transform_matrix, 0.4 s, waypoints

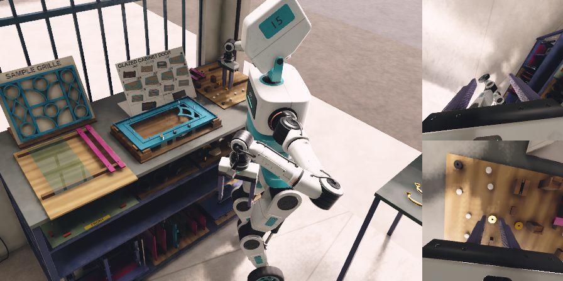R 149 -628 38, 0 0 -100, 60 -80 0, 38. L 260 419 170, 0 0 -100, 94 -35 0, 95. Base. Camera 465 1294 1123, -10 -78 -61, -100 9 4
right matrix: 0.799 0.601 -0.001 0.149 0.601 -0.799 0.004 -0.628 0.002 -0.004 -1.000 0.038; gripper: 0.038
left matrix: 0.349 0.937 -0.001 0.260 0.937 -0.349 0.000 0.419 0.000 -0.001 -1.000 0.170; gripper: 0.095
base: 0.000 0.000 0.000

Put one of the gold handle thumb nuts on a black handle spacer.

right matrix: 0.794 0.607 0.000 0.150 0.607 -0.794 0.003 -0.627 0.002 -0.003 -1.000 0.027
left matrix: 0.349 0.937 -0.001 0.260 0.937 -0.349 0.001 0.419 0.000 -0.001 -1.000 0.170
